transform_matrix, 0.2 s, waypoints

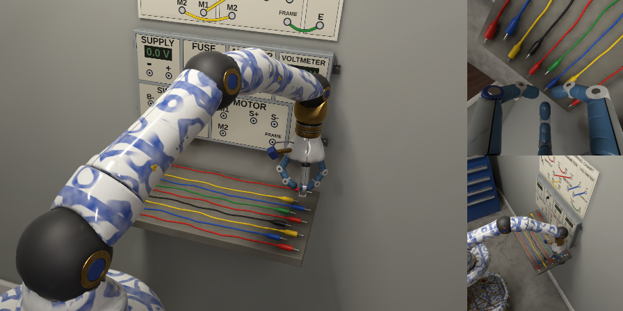R 627 -219 887, -5 -2 -100, 97 22 -6, 22, tips 0 -19 132, 16 9 132, -16 9 132. Base. Camera -290 -312 1456, 85 25 -47, 30 -95 5
matrix: -0.219 0.974 -0.052 0.627 0.976 0.218 -0.022 -0.219 -0.010 -0.055 -0.998 0.887; gripper: 0.022; thumb: 0.000 -0.019 0.132; index: 0.016 0.009 0.132; middle: -0.016 0.009 0.132
base: 0.000 0.000 0.000

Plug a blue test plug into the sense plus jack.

matrix: -0.211 0.976 -0.054 0.644 0.977 0.209 -0.030 -0.224 -0.018 -0.059 -0.998 0.876; thumb: 0.000 -0.020 0.132; index: 0.017 0.009 0.133; middle: -0.017 0.009 0.133
